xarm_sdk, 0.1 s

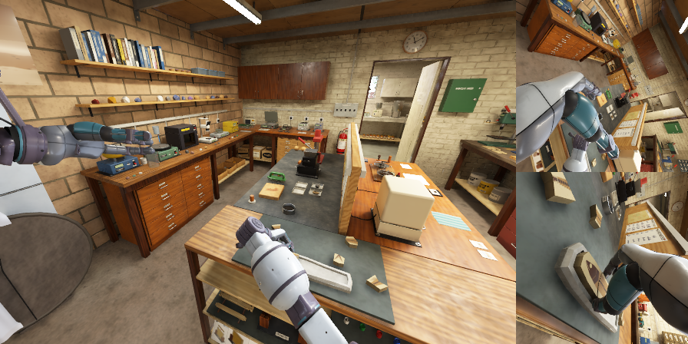R 735 -51 52, -18 -61 -77, 95 -30 2, 33, tips 21 21 153, 21 94 155, 9 55 79. L 532 336 591, 55 -82 -14, -75 -57 35, 119, tips 21 14 152, 30 -130 154, 6 -130 154. Camera 126 11 700, 91 11 -39, 12 -99 0
right.set_servo_cartesian([735.1, -50.6, 52.4, 178.6, 39.7, 71.6])
right.set_gripper_position(238)
right.move_thumb(20.5, 21.1, 153.1)
right.move_index(21.3, 94.3, 154.8)
right.move_middle(8.5, 55.4, 79.2)
left.set_servo_cartesian([532.0, 335.7, 591.4, 112.0, -67.7, 13.6])
left.set_gripper_position(850)
left.move_thumb(21.4, 13.5, 151.9)
left.move_index(29.9, -129.6, 153.6)
left.move_middle(5.8, -130.1, 154.5)

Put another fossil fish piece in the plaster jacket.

right.set_servo_cartesian([735.2, -50.9, 51.5, 178.6, 39.7, 71.7])
right.set_gripper_position(231)
right.move_thumb(20.5, 20.1, 153.1)
right.move_index(21.3, 95.3, 154.8)
right.move_middle(8.5, 55.1, 78.4)
left.set_servo_cartesian([532.1, 335.7, 591.8, 112.0, -67.8, 13.6])
